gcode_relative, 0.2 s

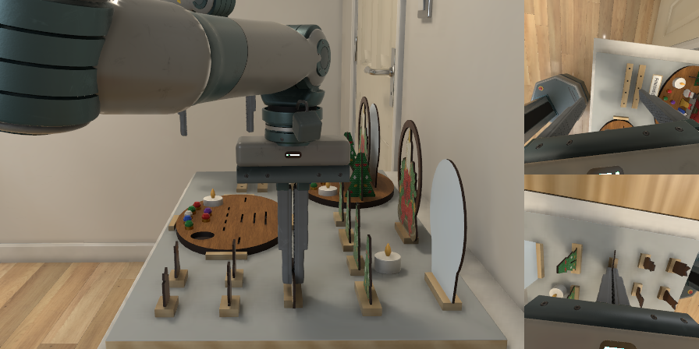R 549 -432 48, 0 0 -100, -91 41 0, 2. L 649 121 136, 0 0 -100, 98 -17 0, 128. Camera 247 -1041 343, 39 89 -24, 92 -40 -2

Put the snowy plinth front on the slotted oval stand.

T1 G91 G1 X0.0 Y0.0 Z0.0 A0.0 B0.0 C0.0 S0.0
